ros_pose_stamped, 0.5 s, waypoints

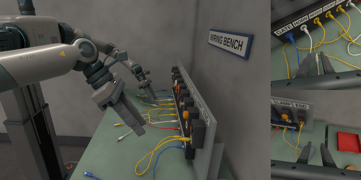R 622 -391 320, 57 1 -82, 1 -100 0, 35. L 651 333 62, 53 -26 -81, -44 -90 0, 34. Base. Camera 667 -794 607, -13 91 -38, 99 12 -3
right_pose: {position: {x: 0.6220, y: -0.3907, z: 0.3205}, orientation: {x: -0.954, y: -0.006, z: -0.299, w: 0.002}}
right_gripper: {position: 0.0345}
left_pose: {position: {x: 0.6508, y: 0.3330, z: 0.0618}, orientation: {x: 0.927, y: -0.214, z: 0.301, w: 0.070}}
left_gripper: {position: 0.0341}
base: {forward: 0.0000, left: 0.0000, turn_left: 0.000}

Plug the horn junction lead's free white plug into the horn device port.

right_pose: {position: {x: 0.6219, y: -0.3910, z: 0.3204}, orientation: {x: -0.954, y: -0.006, z: -0.299, w: 0.002}}
left_pose: {position: {x: 0.6529, y: 0.3323, z: 0.0198}, orientation: {x: 0.927, y: -0.214, z: 0.300, w: 0.070}}
base: {forward: -0.0001, left: 0.0000, turn_left: 0.000}
